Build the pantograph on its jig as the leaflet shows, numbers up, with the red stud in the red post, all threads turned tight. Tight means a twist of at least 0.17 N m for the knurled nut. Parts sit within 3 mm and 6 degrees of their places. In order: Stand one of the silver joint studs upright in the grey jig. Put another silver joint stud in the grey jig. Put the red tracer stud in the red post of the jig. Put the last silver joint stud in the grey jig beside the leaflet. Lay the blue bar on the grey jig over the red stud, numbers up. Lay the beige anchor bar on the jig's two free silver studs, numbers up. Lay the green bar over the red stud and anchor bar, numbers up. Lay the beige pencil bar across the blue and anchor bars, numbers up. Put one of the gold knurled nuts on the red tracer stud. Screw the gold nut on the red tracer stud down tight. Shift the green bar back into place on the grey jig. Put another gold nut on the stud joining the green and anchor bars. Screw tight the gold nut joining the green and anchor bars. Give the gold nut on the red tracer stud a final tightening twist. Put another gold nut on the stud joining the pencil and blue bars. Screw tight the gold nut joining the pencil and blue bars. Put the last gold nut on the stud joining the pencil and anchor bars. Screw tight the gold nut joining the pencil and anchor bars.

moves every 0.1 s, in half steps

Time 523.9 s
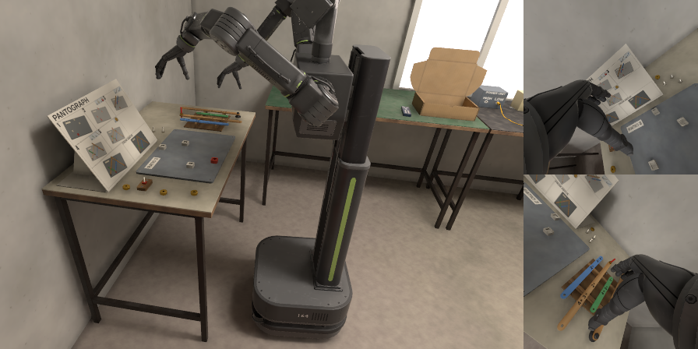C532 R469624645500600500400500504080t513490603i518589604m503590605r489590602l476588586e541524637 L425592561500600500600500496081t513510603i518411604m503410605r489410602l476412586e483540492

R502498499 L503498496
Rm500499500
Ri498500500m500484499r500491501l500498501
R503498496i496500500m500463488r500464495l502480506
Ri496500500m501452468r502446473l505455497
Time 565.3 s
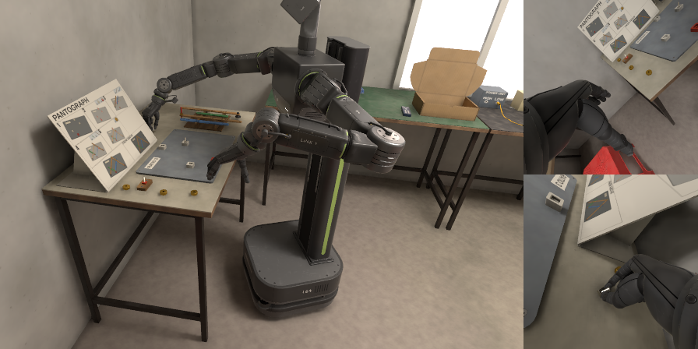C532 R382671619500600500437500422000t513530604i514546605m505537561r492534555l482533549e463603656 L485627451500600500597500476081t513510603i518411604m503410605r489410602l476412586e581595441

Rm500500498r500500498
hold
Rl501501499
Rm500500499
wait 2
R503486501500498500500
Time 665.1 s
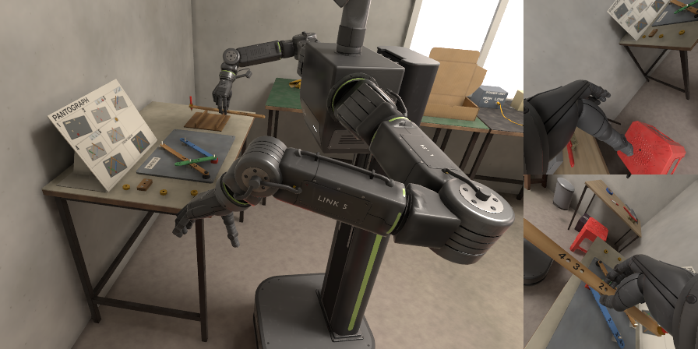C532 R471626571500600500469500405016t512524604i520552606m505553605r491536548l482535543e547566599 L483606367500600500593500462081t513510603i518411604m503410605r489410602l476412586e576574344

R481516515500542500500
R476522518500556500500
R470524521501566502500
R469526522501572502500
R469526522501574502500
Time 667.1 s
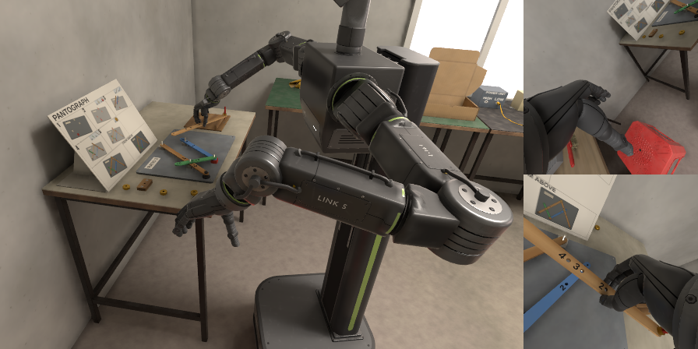C532 R444648588500600499422501562016t512524604i520552606m505553605r491536548l482535543e525567597 L483606368500600500593500462081t513510603i518411604m503410605r489410602l476412586e576574344

R468526520503572501500
R473528517503566501500
R480534513503548501500
R487538509
R494536506502512499500e465510482
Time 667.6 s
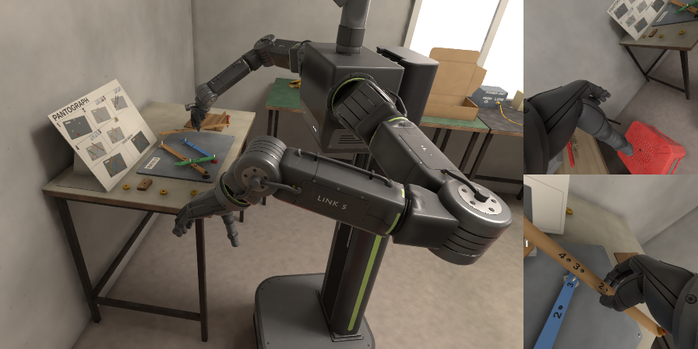C532 R438656592500600500453500588016t512524604i520552606m505553605r491536548l482535543e511571591 L483606368500600500593500462081t513510603i518411604m503410605r489410602l476412586e576574344

R499530503e474506487
R500520500500502500500
R502514499
hold
R503504501
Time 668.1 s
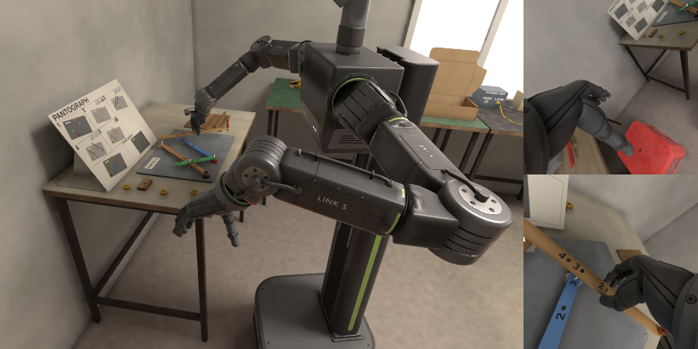C532 R438660592500600500454500589016t512524604i520552606m505553605r491536548l482535543e508572590 L483606368500600500593500462081t513510603i518411604m503410605r489410602l476412586e576574344

hold
hold
Rt502509498
hold
hold
R500504500502502499500
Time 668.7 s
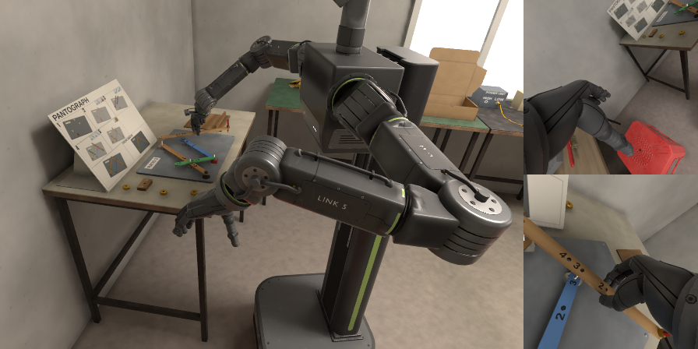C532 R438660592500600500454500589016t513524605i520552606m505553605r491536548l482535543e508572590 L483606368500600500593500462081t513510603i518411604m503410605r489410602l476412586e576574344

R501510502
R499512503501504497500
R499510503
R500506500502502499500
hold
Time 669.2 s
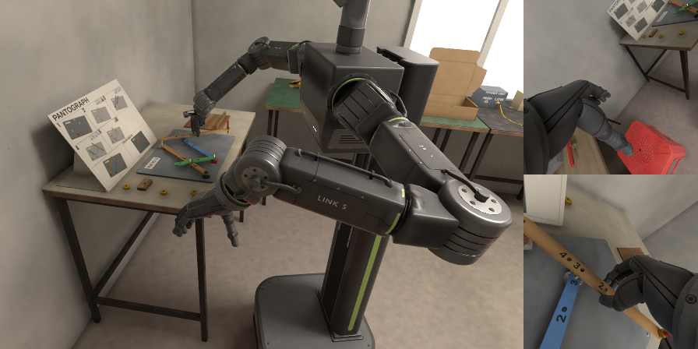C532 R438662592502600501456500590016t513524605i520553606m505553605r491536548l482535543e506573588 L483606368500600500593500462081t513510603i518411604m503410605r489410602l476412586e576574344

hold
R501500502
hold
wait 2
R503498501500498500500
R504498500498496501500
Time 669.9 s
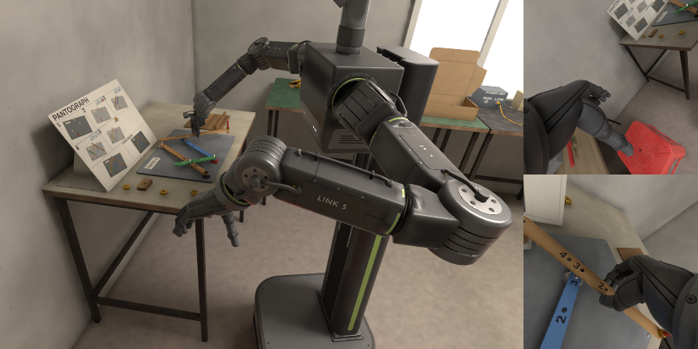C532 R438662593502600502456499590016t513524605i520553606m505553605r491536548l482535543e506573588 L483606368500600500593500462081t513510603i518411604m503410605r489410602l476412586e576574344

hold
hold
R502498499499498498500
Rt500508498
R502498499500498500500
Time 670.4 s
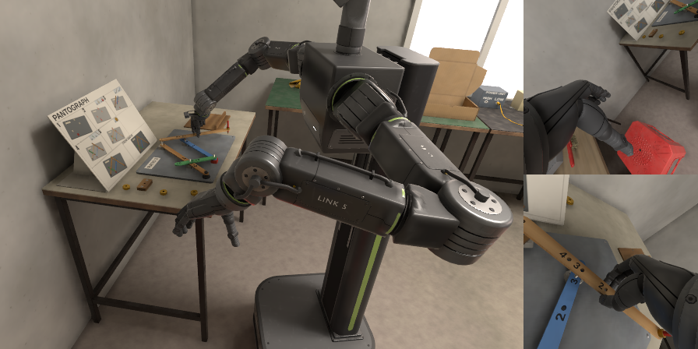C532 R438662593502600501454500589016t513524605i520553606m505553605r491536548l482535543e507573589 L483606368500600500593500462081t513510603i518411604m503410605r489410602l476412586e576574344

hold
hold
hold
R503502501
R501506502498500501500
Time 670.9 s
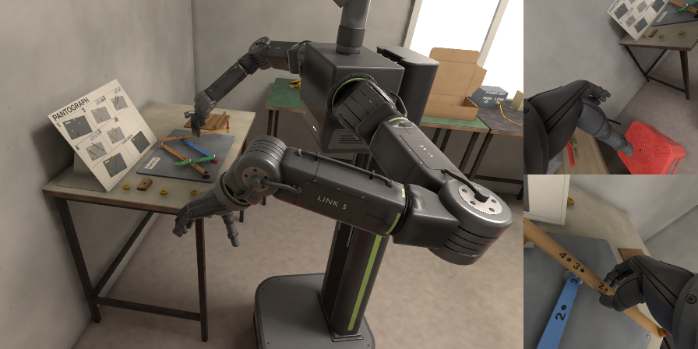C532 R438663593502600501453500588016t512524605i520552606m505553605r491536548l482535543e507573589 L483606368500600500593500462081t513510603i518411604m503410605r489410602l476412586e576574344

R501508502
hold
R503504501
R502504499
hold
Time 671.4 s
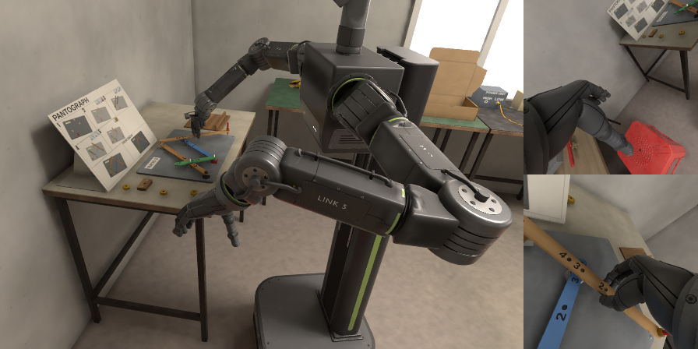C532 R438664593501600500453501588016t512524605i520552606m505553605r491536548l482535543e506573588 L483606368500600500593500462081t513510603i518411604m503410605r489410602l476412586e576574344

hold
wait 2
R503498501500502500500
R503498501500504500500
R502500499
hold
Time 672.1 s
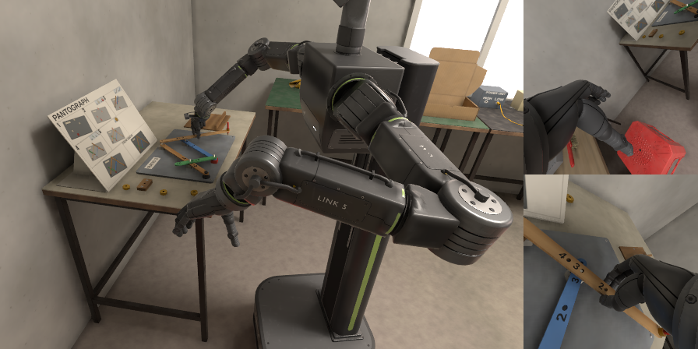C532 R438664593501600500455501589016t512524605i520552606m505553605r491536548l482535543e506574588 L483606368500600500593500462081t513510603i518411604m503410605r489410602l476412586e576574344

hold
R502500499
hold
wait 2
R501506502
R503514501
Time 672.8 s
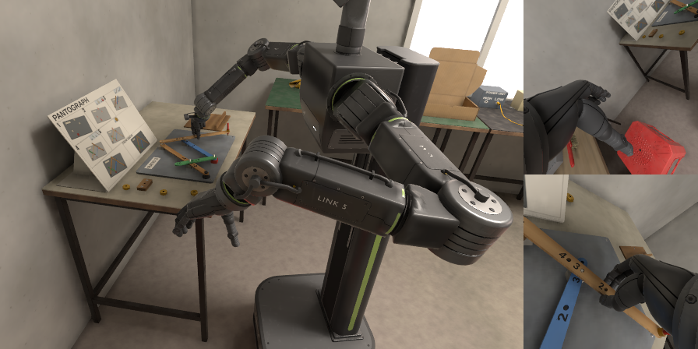C532 R438665593501600500455501589016t512524605i520552606m505553605r491536548l482535543e506574588 L483606368500600500593500462081t513510603i518411604m503410605r489410602l476412586e576574344

R503518501
R502516499
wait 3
Rt500507498i499497499m500497499
Rt500502500i500499500m500499500
Rt500499500i500501500m500501500
Rt500499500i500501500m500501500
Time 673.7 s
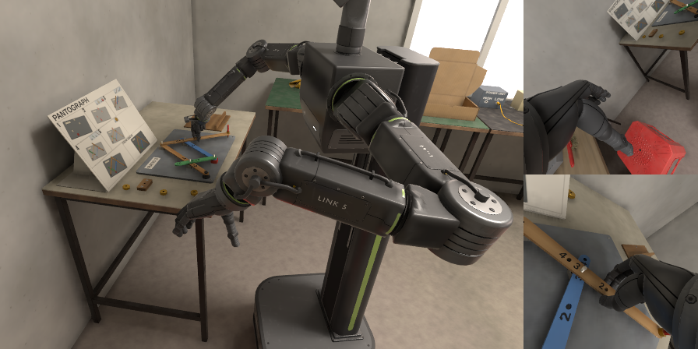C532 R438668593501600500455501589019t512522605i520554606m505554605r491536548l482535543e505575587 L483606368500600500593500462081t513510603i518411604m503410605r489410602l476412586e576574344

Rt500498500i500502500m500502500
Rt500498500i500503500m500503500
Rt500495500i500507500m500506500r500500501l500500501
Rt501494500i500508500m500508500r500499504l500499503
Rm500506500r500499503
Rr500498503l501499504
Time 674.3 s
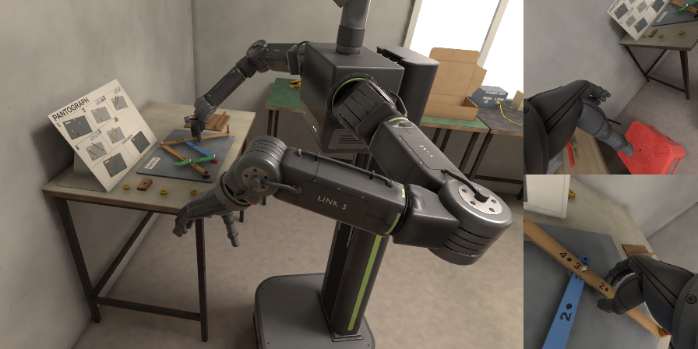C532 R438668593501600500455501589033t512516605i520562606m505562605r492535551l482534546e505575587 L483606368500600500593500462081t513510603i518411604m503410605r489410602l476412586e576574344

Rt500499500r500498503l501499503
Rl501499503
Rr500500502
hold
Rr500500501l500500501
Rr500500501
hold
Rr500501501
hold
R503490501
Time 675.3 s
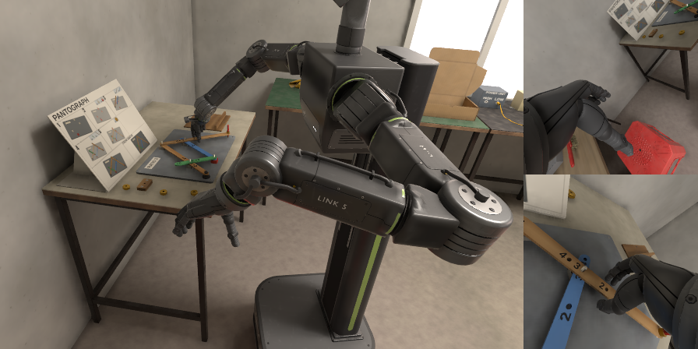C532 R438668593501600500455501589034t512516605i520563606m505563605r492534555l482533550e505575587 L483606368500600500593500462081t513510603i518411604m503410605r489410602l476412586e576574344

R503476501
R503454501
R500432500
R502418499
R502414499
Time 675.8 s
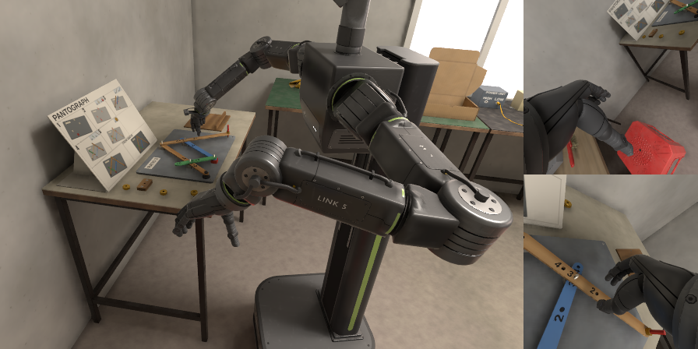C532 R438658593501600500455500589034t512516605i520563606m505563605r492534555l482533550e509572590 L483606368500600500593500462081t513510603i518411604m503410605r489410602l476412586e576574344

R502422499
R503440501
R502460499
hold
R500490500
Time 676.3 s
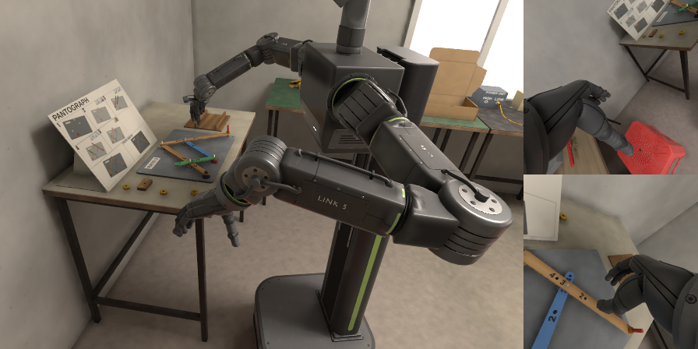C532 R438647592501600500455501589034t512516605i520563606m505563605r492534555l482533550e513569593 L483606368500600500593500462081t513510603i518411604m503410605r489410602l476412586e576574344

hold
hold
hold
B500500501
B501499507
B502498519
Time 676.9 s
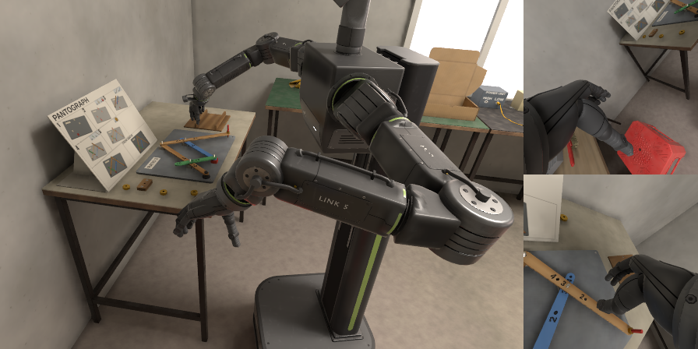C532 R437646592501600500454501589034t512516605i520563606m505563605r492534555l482533550e512568592 L484606367500600500593500463081t513510603i518411604m503410605r489410602l476412586e577574344

B504497533
B506496546
R502500499 B507495556
B508494565
B509494571
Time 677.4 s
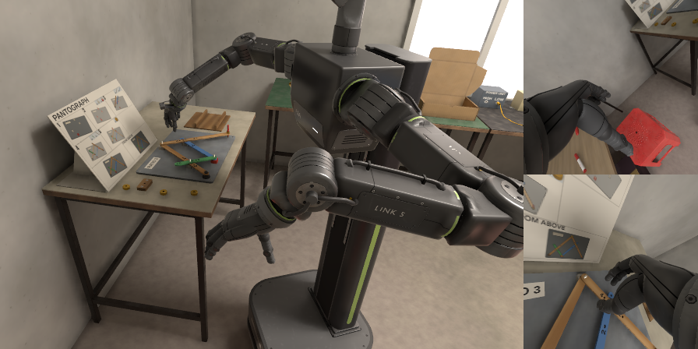C532 R414646567501600500439501579034t512516605i520563606m505563605r492534555l482533550e488568582 L501606355500600500598500480081t513510603i518411604m503410605r489410602l476412586e596574349

R503498501 B509494573
B509494573
B509494571
B508494566
B507495558
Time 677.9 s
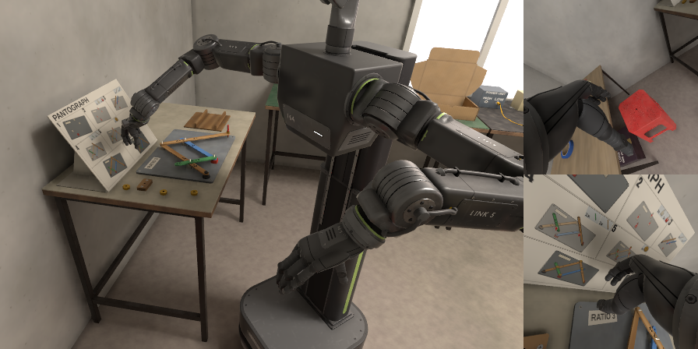C532 R389646524501600501420501560034t512516605i520563606m505563605r492534555l482533550e456568558 L529606343500600500600500507081t513510603i518411604m503410605r489410602l476412586e623574364

B506496547
B504497535
B502498522
hold
hold
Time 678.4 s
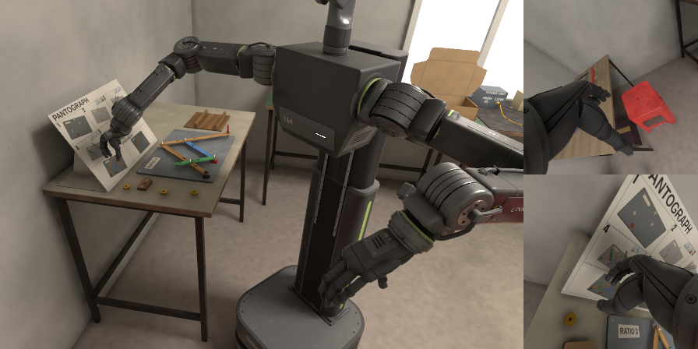C532 R382646505501600501413501550034t512516605i520563606m505563605r492534555l482533550e445568546 L543606341500600500598500519081t513510603i518411604m503410605r489410602l476412586e633575372

hold
hold
hold
R515500499500488500500
R530500497500472500500
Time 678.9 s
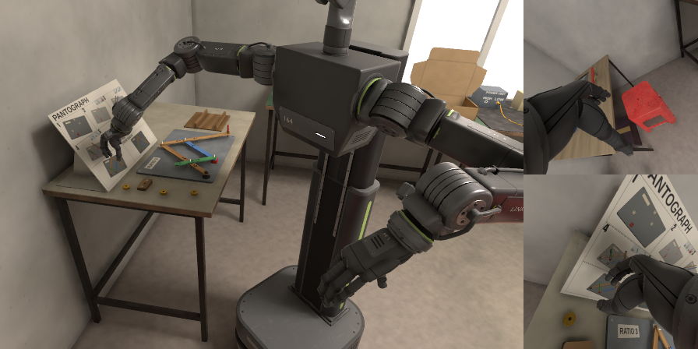C532 R382646505501600501413501549034t512516605i520563606m505563605r492534555l482533550e446568546 L542606341500600500598500519081t513510603i518411604m503410605r489410602l476412586e633574371

R552502495500450500500
R568502490498432501500
R583504489497418499500
R589504488497410499500
R594504488499406498500
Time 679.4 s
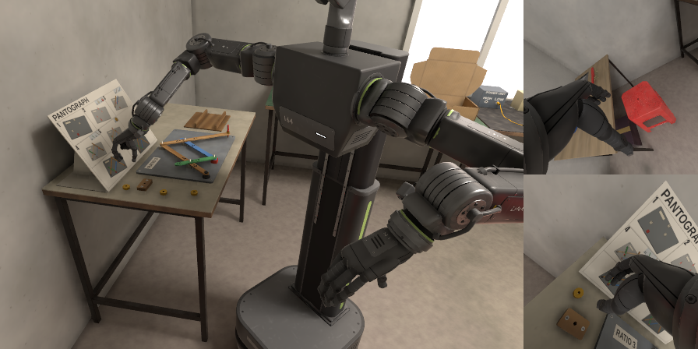C532 R396647503501600501400500505034t512516605i520563606m505563605r492534555l482533550e455567558 L542606341500600500598500519081t513510603i518411604m503410605r489410602l476412586e633574371

R595504487499404498500
R597504486497402499500
R597504486497402499500
R597504486497402499500e545482532
R595504487497404499500
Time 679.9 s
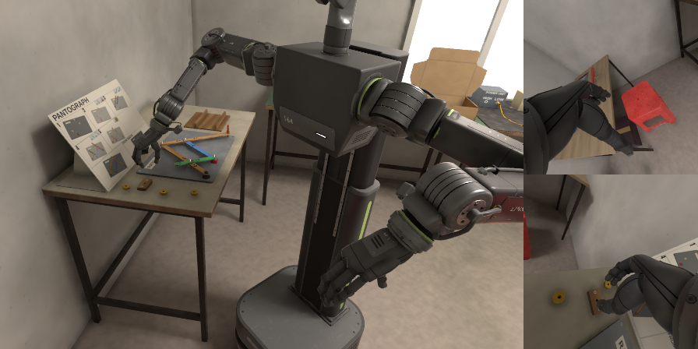C532 R415648500500600502420502441034t512516605i520563606m505563605r492534555l482533550e466564568 L542606341500600500598500519081t513510603i518411604m503410605r489410602l476412586e633574371

R594504488497404499500
R590502490497406499500
R589502488497406499500
R590504485497406499500
R591504482496406500500
